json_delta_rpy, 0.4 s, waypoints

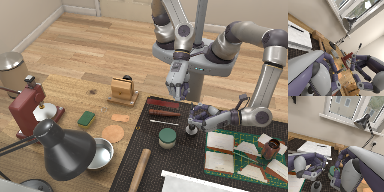R 610 145 176, 15 31 -94, 98 -12 12, 0, tips 18 38 113, 24 62 115, 6 32 80, -11 28 70. L 616 176 144, -26 -96 -9, -96 24 17, 0, tips 17 -40 113, 24 -61 115, 6 -32 79, -11 -28 71. Camera 1287 339 900, -62 -33 -71, -45 89 -2

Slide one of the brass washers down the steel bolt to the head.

{"right": {"position": {"x": 5.8, "y": 8.0, "z": 9.7}, "rotation": {"roll": -3.5, "pitch": 1.0, "yaw": 0.0}, "thumb": {"thumb_x": -0.2, "thumb_y": 1.2, "thumb_z": -1.2}, "index": {"index_x": 0.0, "index_y": -4.9, "index_z": -3.1}, "middle": {"middle_x": 0.0, "middle_y": -0.2, "middle_z": 0.4}, "ring": {"ring_x": 0.1, "ring_y": 0.2, "ring_z": 0.3}}, "left": {"thumb": {"thumb_x": -0.1, "thumb_y": -2.1, "thumb_z": -2.8}, "index": {"index_x": -0.1, "index_y": 3.6, "index_z": -1.8}, "middle": {"middle_x": 0.0, "middle_y": 0.0, "middle_z": 0.2}, "ring": {"ring_x": 0.0, "ring_y": -0.2, "ring_z": 0.0}}}
